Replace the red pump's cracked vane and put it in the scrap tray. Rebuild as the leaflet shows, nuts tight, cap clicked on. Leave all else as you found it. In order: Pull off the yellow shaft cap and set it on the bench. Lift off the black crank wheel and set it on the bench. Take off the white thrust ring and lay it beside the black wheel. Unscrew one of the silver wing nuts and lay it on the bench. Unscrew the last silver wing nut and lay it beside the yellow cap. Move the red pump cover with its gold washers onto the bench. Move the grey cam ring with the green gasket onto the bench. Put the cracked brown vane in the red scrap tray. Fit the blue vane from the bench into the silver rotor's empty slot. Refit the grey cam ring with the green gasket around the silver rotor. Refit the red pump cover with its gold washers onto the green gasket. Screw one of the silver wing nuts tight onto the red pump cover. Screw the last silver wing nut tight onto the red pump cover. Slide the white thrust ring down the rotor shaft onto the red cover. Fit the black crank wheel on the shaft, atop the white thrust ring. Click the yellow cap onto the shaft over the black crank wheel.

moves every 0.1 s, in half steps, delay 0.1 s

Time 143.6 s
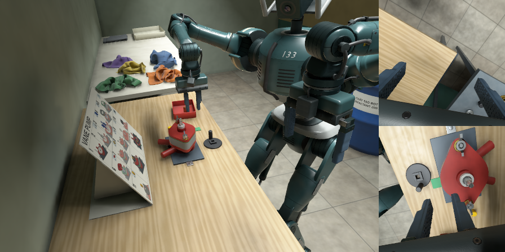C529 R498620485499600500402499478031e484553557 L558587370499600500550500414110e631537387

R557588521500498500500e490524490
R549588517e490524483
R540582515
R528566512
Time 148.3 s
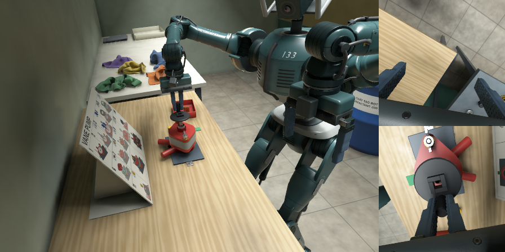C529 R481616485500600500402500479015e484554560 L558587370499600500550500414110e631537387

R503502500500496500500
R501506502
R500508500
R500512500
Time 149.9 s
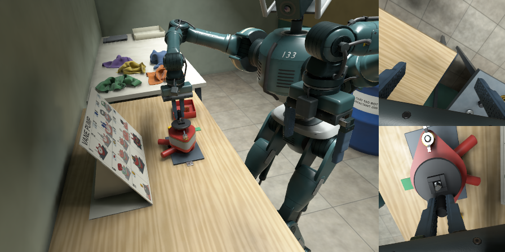C529 R481624485500600500403500478015e483558559 L558587370499600500550500414110e631537387

hold
R500502500500500500516
hold
hold
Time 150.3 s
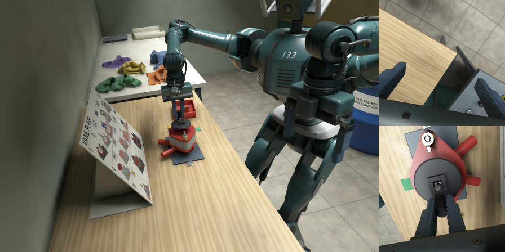C529 R481624485500600500403500478025e483558560 L558587370499600500550500414110e631537387

hold
hold
hold
R500478500
R500438500
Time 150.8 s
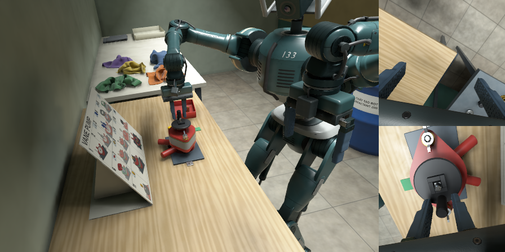C529 R481623485500600500403500478031e483558560 L558587370499600500550500414110e631537387

R492430513500500500503e513470518
R482462540e512486538
R471510562
R465550572
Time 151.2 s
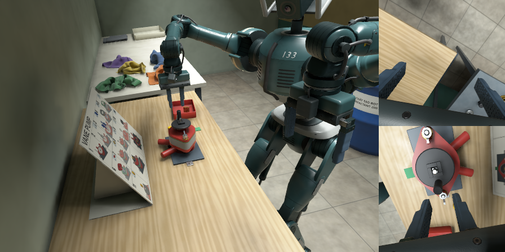C529 R477615492500600500403500478034e485555567 L558587370499600500550500414110e631537387

R468572572
R469582571
R470586565500498500500
R470590561
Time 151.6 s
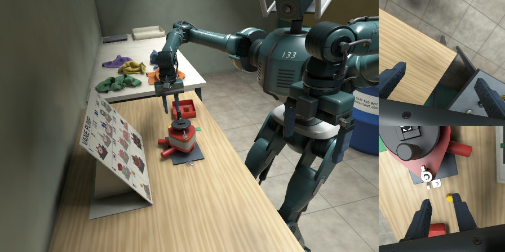C529 R470631507500600500403500477034e487565580 L558587370499600500550500414110e631537387

R477588551e507532527
R483584539
R490562524
R495532511
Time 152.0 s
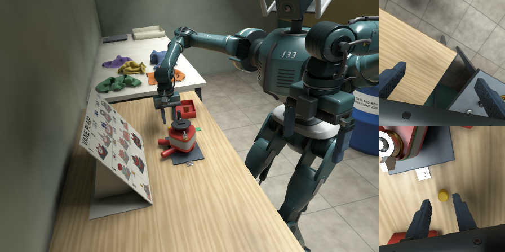C529 R467648515500600500403500477034e488571584 L558587370499600500550500414110e631537387

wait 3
R500500500
R500502500
R500512500
R500522500
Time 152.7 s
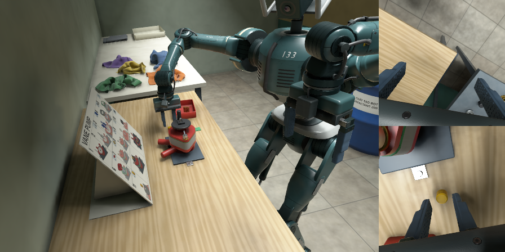C529 R466650516500600500403500477034e488572584 L558587370499600500550500414110e631537387

R501526502
R500522500
R500514500
R500508500
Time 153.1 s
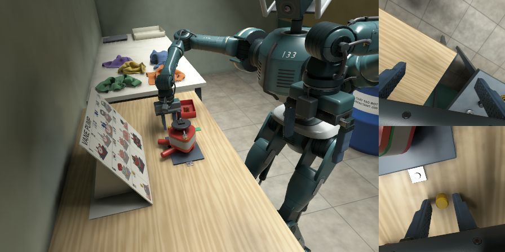C529 R466654516500600500403500477034e487573583 L558587370499600500550500414110e631537387

hold
hold
R500500500500500500476
hold
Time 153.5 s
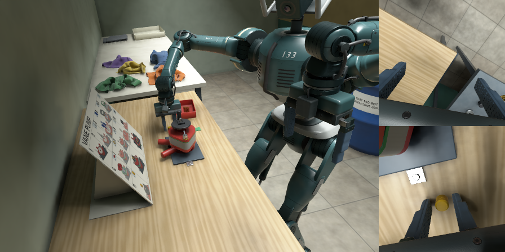C529 R466655516500600500403500477034e487574583 L558587370499600500550500414110e631537387

hold
hold
hold
hold
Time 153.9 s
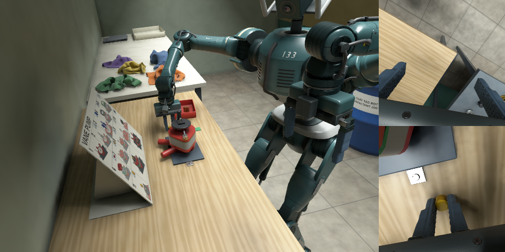C529 R466655516500600500403500477019e487574583 L558587370499600500550500414110e631537387

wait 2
R507460485
R512418469
R518398456e497456478
R520400452e494452467
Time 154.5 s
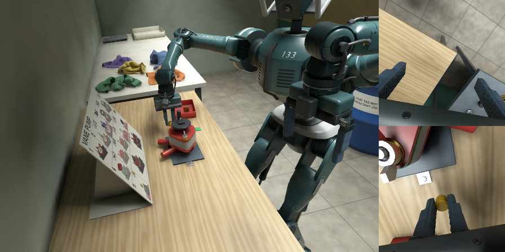C529 R469641510500600500403500477019e487568581 L558587370499600500550500414110e631537387

R520398449
R523400447
R525404443
R525406438500502500500
